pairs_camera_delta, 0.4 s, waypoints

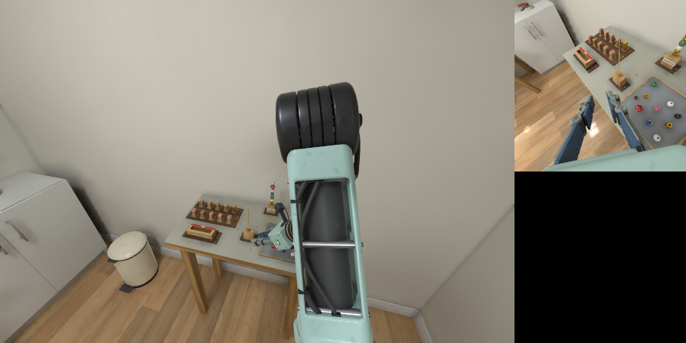R 9 251 729, -55 38 75, 63 -40 67, 30. Base. Camera 754, 0 -85 -52

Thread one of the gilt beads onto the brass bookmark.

position x=+62 y=+18 z=+145 rotation rx=+2.1 ry=+6.5 rz=+6.2 | base forward=+0 left=+0 turn_left=+0.0
